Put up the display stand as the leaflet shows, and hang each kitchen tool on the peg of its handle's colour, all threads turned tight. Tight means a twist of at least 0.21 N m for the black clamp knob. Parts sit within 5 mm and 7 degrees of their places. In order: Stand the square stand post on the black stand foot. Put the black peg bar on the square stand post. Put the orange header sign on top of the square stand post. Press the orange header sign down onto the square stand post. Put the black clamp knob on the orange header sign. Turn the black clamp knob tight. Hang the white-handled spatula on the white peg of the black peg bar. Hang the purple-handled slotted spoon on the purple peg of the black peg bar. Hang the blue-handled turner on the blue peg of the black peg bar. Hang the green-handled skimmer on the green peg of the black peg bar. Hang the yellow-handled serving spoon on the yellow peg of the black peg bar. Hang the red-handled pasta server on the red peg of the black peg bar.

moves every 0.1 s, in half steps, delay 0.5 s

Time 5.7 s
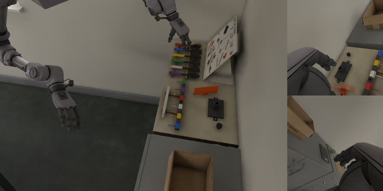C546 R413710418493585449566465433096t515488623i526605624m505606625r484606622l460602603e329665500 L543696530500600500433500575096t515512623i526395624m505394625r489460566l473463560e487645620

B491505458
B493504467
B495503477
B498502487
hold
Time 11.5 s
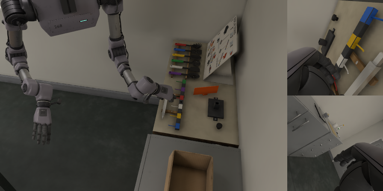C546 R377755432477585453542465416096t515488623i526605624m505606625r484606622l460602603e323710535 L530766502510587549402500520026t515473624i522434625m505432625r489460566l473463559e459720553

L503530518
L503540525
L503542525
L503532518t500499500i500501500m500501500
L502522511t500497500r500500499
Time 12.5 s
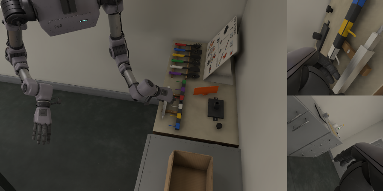C546 R377755431477585453542465416096t515488623i526605624m505606625r484606622l460602603e323710535 L531778509510587549402500520024t515472624i522433625m505433625r489460566l473463560e460720559

Lt504469485i499518494m500516493r500500497
Li498519493m500517493r500500497l500500498
Lt504469485i498519493r500500497l500500498
Lt504469484l500500498
Lt504468483m500516492r500499497l500499498
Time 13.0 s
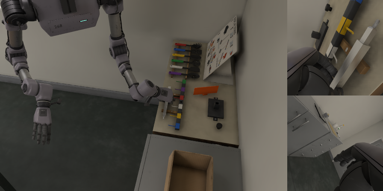C546 R377755431477585453542465416096t515488623i526605624m505606625r484606622l460602603e323710535 L531778509510587549402500520011t516463622i522437624m505438623r489460563l473462557e460720559

hold
hold
L500494500r500499498l500499498
L500486500
L502472504496500502500
L504460512492500505500
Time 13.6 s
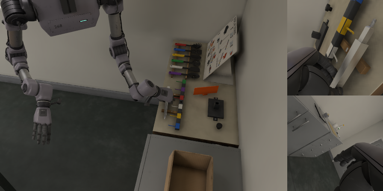C546 R377755431477585453542465416096t515488623i526605624m505606625r484606622l460602603e323710535 L531778509510587549402500520010t516463622i522438625m505439624r488459558l473461553e460720559

L511456528484502506500
L515454543475504510500
L519456560466508516500
L518458564464512520500
L514458564467514522500
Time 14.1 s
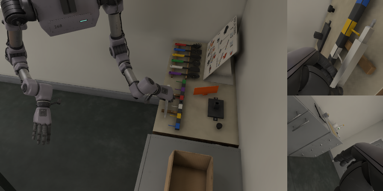C546 R377755431477585453542465416096t515488623i526605624m505606625r484606622l460602603e323710535 L532772510509588546402499520010t516463622i522438625m505439624r488458556l472461551e461720562

L509460556472514525500
L506464542481510526500
L505468529488508526500
L509476508491504525500
L519482489491500525500
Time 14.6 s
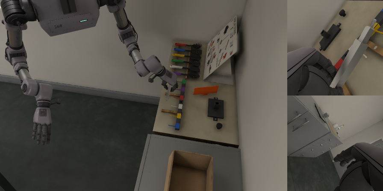C546 R377755432477585453542465416096t515488623i526605624m505606625r484606622l460602603e322710535 L535761524497598518405492530010t516463622i522438625m505439624r488458556l472461551e478708598

L539484468488488526500
L558484454486476526500t503469484i498520492r500499500l500499500
L570482450487470527500e553452444
L576482451488466530500e508518477
L570480457484466532500e501530484
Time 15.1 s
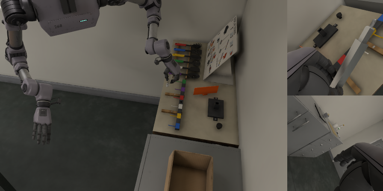C546 R377755432477585453542465416096t515488623i526605624m505606625r484606622l460602603e322710535 L536754529475597506411475538010t516463622i522438625m505439624r488458556l472461551e518667611

L567478462482472531500e503524481
L567476469477480528500
L569478473469484526500
L573478478463488517500
L576478482460490507500
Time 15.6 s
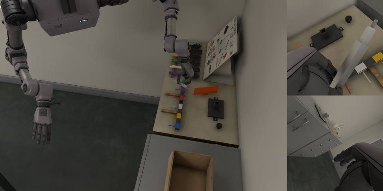C546 R377755432477585453542465416096t515488623i526605624m505606625r484606622l460602603e323710535 L553748516450585483414453518010t515463622i522438625m505439624r488457556l472460551e532656599

L578480486458492495500
L582482486456492484500
L580486487457490475500
L577488487459486467500
L571492486467482462500
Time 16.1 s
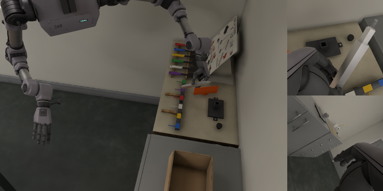C546 R377755431477585453542465416096t515488623i526605624m505606625r484606622l460602603e323710535 L572741508440564453421443523010t515463622i522438625m505438624r488457556l472460551e533661594

L562496485474482462500
L547498485480484468500
L536500488486484474500
L525500490491488480500
L514500493496494488500
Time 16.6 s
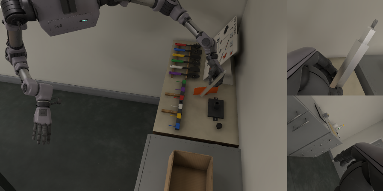C546 R377755432477585453542465416096t515488623i526605624m505606625r484606622l460602603e323710535 L595737503461554425408475530010t515463622i522438625m505438624r488457556l472460551e531669590

L507500497
L503500499498498499500
L500500500
hold
hold
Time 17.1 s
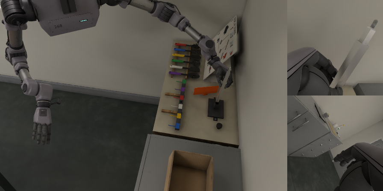C546 R377755431477585453542465416096t515488623i526605624m505606625r484606622l460602603e323710535 L605737500482551416402499521010t515463622i522438625m505438624r488457556l472460551e529676586

L496500500
L493502500499498497500
L488504500496496495500
L488508500496494495500
L494512498
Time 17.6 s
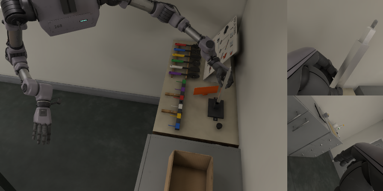C546 R377755431477585453542465416096t515488623i526605624m505606625r484606622l460602603e323710535 L605737500483550415402500520010t515463622i522438625m505438624r488457556l472460551e529676585

L497518498t505469484m500517491
L500520500
L500522500
L499524502
L500526500
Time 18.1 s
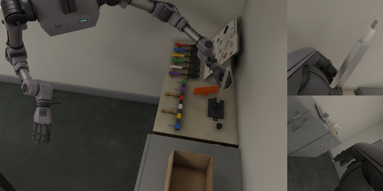C546 R377755432477585453542465416096t515488623i526605624m505606625r484606622l460602603e323710535 L603738500487549414401503516010t515463622i522438625m505438624r488457556l472460551e528677587

L502526501
L500524500
L500520500
L500512500
L500506500
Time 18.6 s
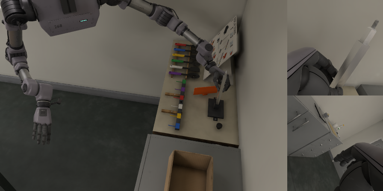C546 R377755432477585453542465416096t515488623i526605624m505606625r484606622l460602603e323710535 L603745500487549414401503517010t515463622i522438625m505439624r488457556l472460551e526682583

hold
hold
Lt503476489i499515494m500513494
Lt501492497i500505498m500505498
Lt500501500i500499500m500499500
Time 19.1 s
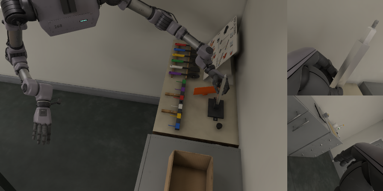C546 R377755431477585453542465416096t515488623i526605624m505606625r484606622l460602603e323710535 L603749499487549414401503517010t516463622i522438625m505439624r488457556l472460551e526685579

hold
Li500499500m500499500
Lt500500499
L499500502t500502500i500498500m500498500
L500498504t499508501i501494500m500494500r500501503l500501502
L502494511t499509501m500493500r500501505l500501504
L505486522t499507501m500496500r500501505l500501504
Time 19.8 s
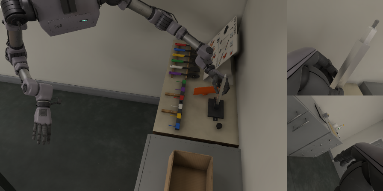C546 R377755431477585453542465416096t515488623i526605624m505606625r484606622l460602603e323710535 L603749499487549414401503517014t516466623i522436625m505437624r488457556l472460551e525685579

L505482534t500503501i500500501m500500501r500501505l500501505
L498486544506506502500r500501505
L487496546512514503500i500501500r500501504l500501503
L474508538519524503500l500501502
L460520529527532506500t500501500i500499500m500499500
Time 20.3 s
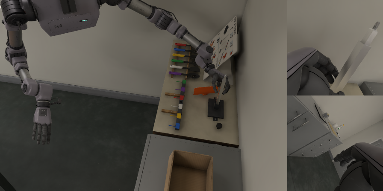C546 R377755431477585453542465416096t515488623i526605624m505606625r484606622l460602603e323710535 L603748502487549414401503516029t515474623i523430625m505430625r488458560l473461555e526683581

L452526512529534507500
L446528499532534506500i500499500
L448526488531530503500t500501500
L455524485529524502500
L458524485531518501500
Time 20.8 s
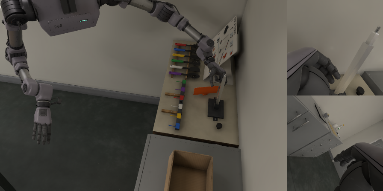C546 R377755432477585453542465416096t515488623i526605624m505606625r484606622l460602603e323710535 L597749513472560425405497532029t515475624i522431625m505431625r489460566l473462559e528675589

L463520484530512498500
L466518486528508497500
L466518486529504492500
L465516487528500489500
L463514488527498487500
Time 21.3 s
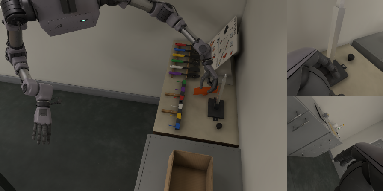C546 R377755431477585453542465416096t515488623i526605624m505606625r484606622l460602603e323710535 L583756512454576454417481552031t515476624i523430625m505430625r489460566l473462559e526678589

L459514490525496483500
L458512492525494480500
L456510495522490476500
L454508497519488474500
L450506501517486473500
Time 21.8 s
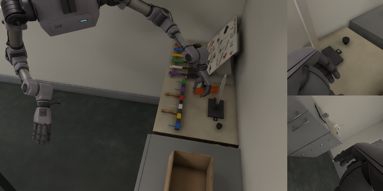C546 R377755432477585453542465416096t515488623i526605624m505606625r484606622l460602603e323710535 L574761509459588478416473548031t515476624i523430625m505430625r489460566l473462559e520687589

L448502503516482472500
L450500504512482474500
L456500505510484478500
L471500505508488484500
L483500504504494490500
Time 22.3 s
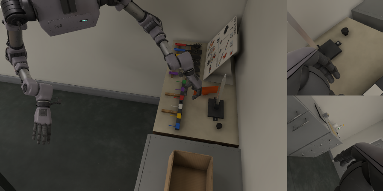C546 R377755432477585453542465416096t515488623i526605624m505606625r484606622l460602603e323710535 L562764508481598493407484534031t515476624i523430625m505430625r489460566l473462559e505700589

L493500503
L499500502501500498500
hold
hold
hold
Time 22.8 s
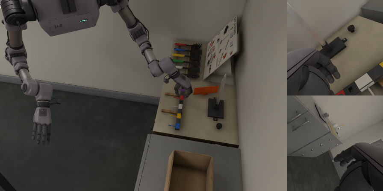C546 R377755431477585453542465416096t515488623i526605624m505606625r484606622l460602603e323710535 L552764509499600500402499521031t515476624i523430625m505430625r489460566l473462559e488710586

L500512500
L500524500
L498538499
L500548500500498500500
L500546500
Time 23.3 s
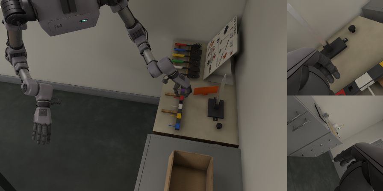C546 R377755431477585453542465416096t515488623i526605624m505606625r484606622l460602603e323710535 L552764509500600500402500521031t515476624i523430625m505430625r489460566l473462559e488710586

L500538500t500499500i500502500m500502500
L500524500t500497500
L500514500t501486497i499507499m500507498r500500498l500500498
Lt502475492i499512496m500512495r500500497
L500502500t500502501i500499500m500499500r500500501l500500501
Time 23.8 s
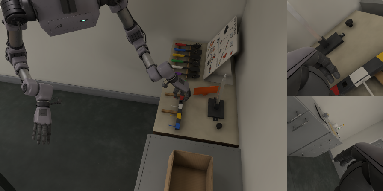C546 R377755431477585453542465416096t515488623i526605624m505606625r484606622l460602603e323710535 L552774509500600500402500520031t515476624i523430625m505430625r489460566l473462559e484713582

Lt500499500i500502500m500501500l500500501
Lt502483495i499510498m500509497r500500499l500500499
Lt504467485i499518494m500517493
Lt505463482i498519493m500518492r500500497l500500497
Lt505463482i498520493m500518492r500500497
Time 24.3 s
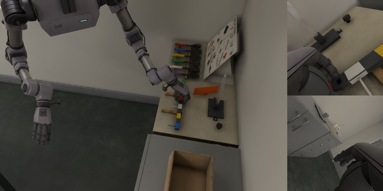C546 R377755431477585453542465416096t515488623i526605624m505606625r484606622l460602603e323710535 L552778509500600500402500520020t515469623i522434625m505434624r489460564l473462558e483714581

Ll500500498
Lm500519492r500500497l500500498
Lr500499497l500500498
hold
Lr500499497l500499498
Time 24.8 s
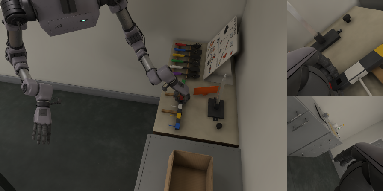C546 R377755431477585453542465416096t515488623i526605624m505606625r484606622l460602603e323710535 L552778509500600500402500520018t515468623i522435625m505435624r489460562l473462556e483714581

L500494500
L500486500
L503470499r500499499l500499499
L508456498
L519438496
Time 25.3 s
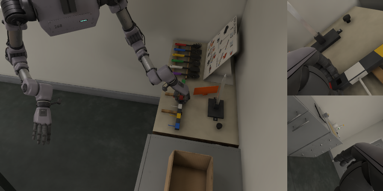C546 R377755431477585453542465416096t515488623i526605624m505606625r484606622l460602603e323710535 L552778509500600500402500520018t515468623i522436625m505436625r488458558l473462553e483714581

L532424494
L547414490499502497500
L557410489
L560408488502500497500t506464482l500499499
L558408487502500497500
